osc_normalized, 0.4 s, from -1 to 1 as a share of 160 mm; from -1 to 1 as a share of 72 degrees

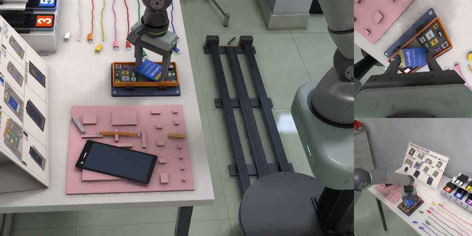R 539 -110 46, 2 0 -100, 82 -57 1, 68. Camera 645 897 918, -13 -68 -72, -99 10 8

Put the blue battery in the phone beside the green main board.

[0.004, -0.005, -0.008, 0.010, -0.001, -0.527, -0.20]
